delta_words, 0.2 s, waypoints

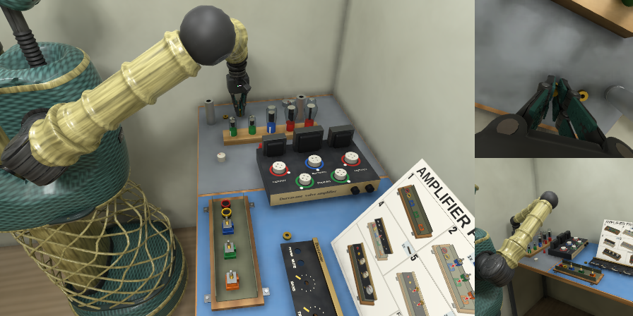R -26 653 1080, 0 100 0, -98 0 -18, 7. Base. Camera 685, -3 64 76, 100 5 0

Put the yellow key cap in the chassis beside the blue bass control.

R up 22 close 7 B500500500
